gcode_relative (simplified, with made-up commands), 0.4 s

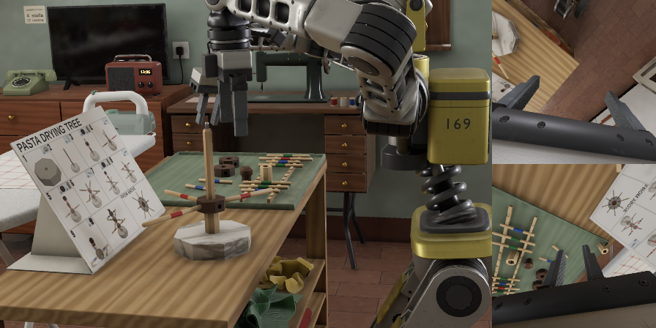R 505 -226 1027, 29 -8 -95, 72 67 16, 29. L 300 345 1135, 0 0 -100, -42 91 0, 110. Base. Camera -19 1634 1391, 22 -95 -24, -98 -22 -4

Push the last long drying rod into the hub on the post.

T1 G91 G1 X-13.4 Y-101.6 Z-4.8 A9.8 B-1.1 C-26.3 S28.7
